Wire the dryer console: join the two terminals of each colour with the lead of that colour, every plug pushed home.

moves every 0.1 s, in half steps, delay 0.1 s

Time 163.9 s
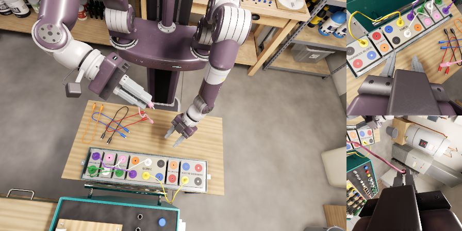C565 R494596302583543464555424535011e454549388 L515686304453578459433500575044e546575352

hold
hold
hold
hold
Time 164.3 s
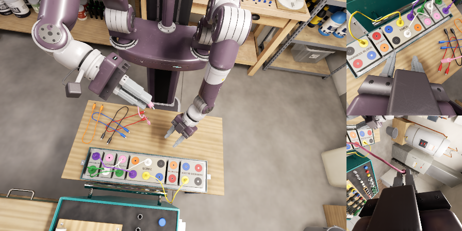C565 R494596302583543464555424535011e454549388 L515686304453578459433500575044e546575352

hold
hold
hold
hold
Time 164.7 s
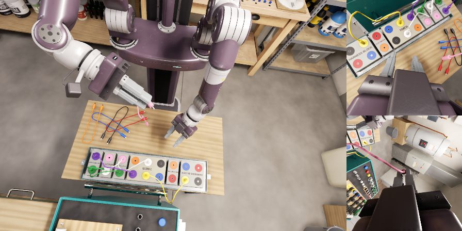C565 R494596302583543464555424535011e454549388 L515686304453578459433500575044e546575352

hold
hold
hold
hold
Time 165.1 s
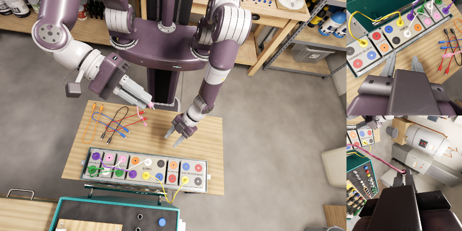C565 R494596302583543464555424535011e454549388 L515686304453578459433500575044e546575352

hold
hold
hold
hold
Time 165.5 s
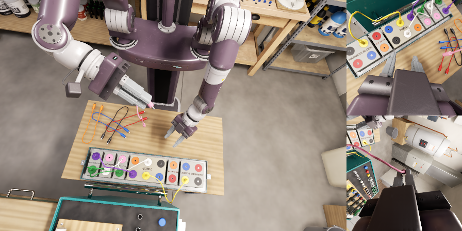C565 R494596302583543464555424535011e454549388 L515686304453578459433500575044e546575352

hold
hold
hold
hold
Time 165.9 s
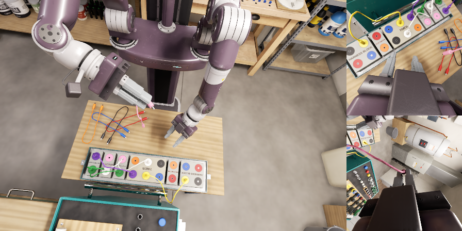C565 R494596302583543464555424535011e454549388 L515686304453578459433500575044e546575352

hold
hold
hold
hold
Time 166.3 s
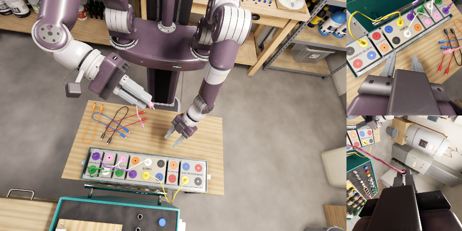C565 R494596302583543464555424535011e454549388 L515686304453578459433500575044e546575352

hold
hold
hold
hold
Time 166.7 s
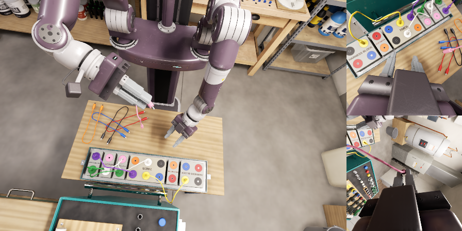C565 R494596302583543464555424535011e454549388 L515686304453578459433500575044e546575352

hold
hold
hold
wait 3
L484502523
